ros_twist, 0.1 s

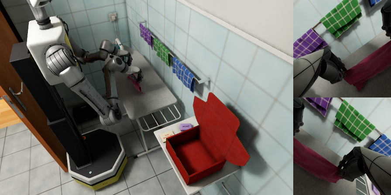R 485 -75 159, 13 -1 -99, 99 -1 13, 0, tips 18 48 132, 25 60 135, 6 58 134, -11 56 131. L 487 139 161, 13 0 -99, -99 0 -13, 0, tips 18 -48 132, 25 -61 135, 6 -60 134, -11 -57 131. Base. Camera 183 -1079 999, 24 67 -70, 92 -39 -6

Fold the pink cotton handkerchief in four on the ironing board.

right_twist: {linear: {x: -0.002, y: -0.003, z: 0.021}, angular: {x: 0.00, y: -0.05, z: -0.04}}
right_gripper: {position: 0.000}
right_thumb: {thumb_x: 0.000, thumb_y: 0.000, thumb_z: 0.000}
right_index: {index_x: 0.000, index_y: 0.000, index_z: 0.000}
right_middle: {middle_x: 0.000, middle_y: 0.000, middle_z: 0.000}
right_ring: {ring_x: 0.000, ring_y: 0.000, ring_z: 0.000}
left_twist: {linear: {x: 0.002, y: -0.001, z: 0.027}, angular: {x: -0.03, y: -0.03, z: 0.00}}
left_gripper: {position: 0.000}
left_thumb: {thumb_x: 0.000, thumb_y: 0.000, thumb_z: 0.000}
left_index: {index_x: 0.000, index_y: 0.000, index_z: 0.000}
left_middle: {middle_x: 0.000, middle_y: 0.000, middle_z: 0.000}
left_ring: {ring_x: 0.000, ring_y: 0.000, ring_z: 0.000}
cmd_vel: {linear: {x: 0.000, y: 0.000}, angular: {z: 0.00}}
